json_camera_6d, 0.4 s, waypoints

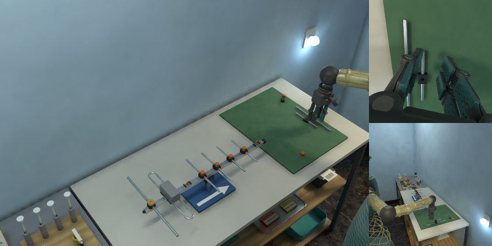R 628 -29 2060, -7 79 61, -92 19 -35, 35. Base. Camera 2231, 0 -75 -67
{"arm": {"position": [0.628, -0.029, 2.060], "rotation": [0.392, 0.585, -0.710, -0.917, 0.187, -0.352], "gripper": 0.035}, "base": [0.000, 0.000, 0.000]}

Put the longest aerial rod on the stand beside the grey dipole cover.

{"arm": {"position": [0.667, -0.041, 2.086], "rotation": [0.582, 0.537, -0.610, -0.813, 0.391, -0.432], "gripper": 0.035}, "base": [0.000, 0.000, 0.000]}
